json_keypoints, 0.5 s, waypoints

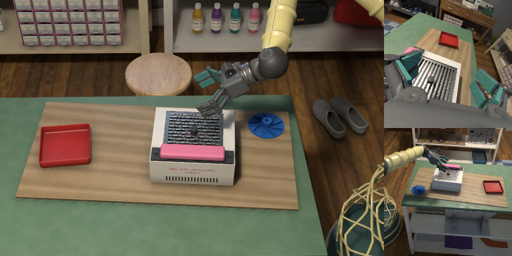R 784 51 212, 85 10 -52, 12 -99 2, 112. Base. Camera 717 1304 1332, 5 -71 -70, -100 -8 2
{"arm": {"points": [682.3, 39.7, 274.4, 776.2, 116.6, 211.1, 792.5, -14.3, 213.7]}, "base": [0.0, 0.0, 0.000]}

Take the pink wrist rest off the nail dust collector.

{"arm": {"points": [697.6, 183.3, 275.5, 790.2, 253.4, 202.9, 795.7, 121.5, 202.6]}}
